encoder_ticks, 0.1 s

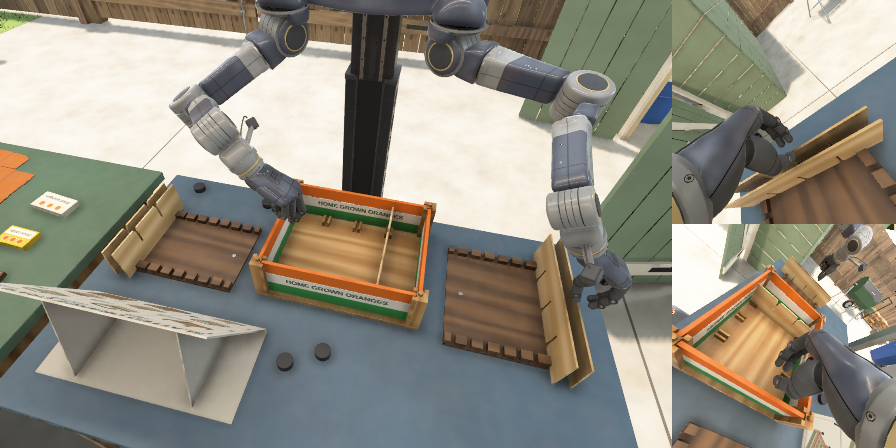R joints 37 65 -68 84 92 -84 -52, 482 -85 157, 1 1 -100, -4 100 1, 12, tips 15 33 125, 24 60 125, 6 61 126, -10 40 66, -21 39 60. L joints 61 85 -98 65 51 -85 99, 520 552 119, 0 0 -100, -1 -100 0, 13, tips 15 -33 124, 23 -60 125, 6 -61 125, -10 -40 66, -21 -39 59. Torso joints 579. Base. Camera 1024 159 749, -67 -16 -73, -24 97 1
2473,2792,1271,3007,3090,1098,1461,12,15,33,125,24,60,125,6,61,126,-10,40,66,-21,39,60,2745,3013,937,2793,2632,1079,3174,13,15,-33,124,23,-60,125,6,-61,125,-10,-40,66,-21,-39,59,579,0,0,2048

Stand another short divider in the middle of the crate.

2536,2793,1281,2983,3112,1056,1388,12,15,33,125,24,61,126,6,61,126,-10,40,65,-21,39,59,2744,3014,937,2793,2632,1079,3174,13,15,-33,124,23,-60,125,6,-61,125,-10,-40,65,-22,-39,59,578,0,0,2048
